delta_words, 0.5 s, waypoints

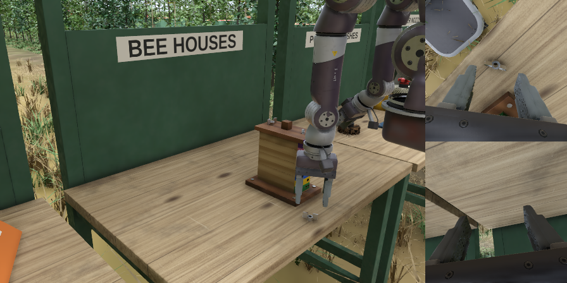R 454 401 1257, -37 77 52, -82 0 -58, 76. L 255 454 817, -1 100 0, -97 -1 22, 56. Base. Camera 514, 0 34 94, 100 0 0

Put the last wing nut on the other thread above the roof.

R left 1 away 1 L down 44 cw 6 open 1 B500500500
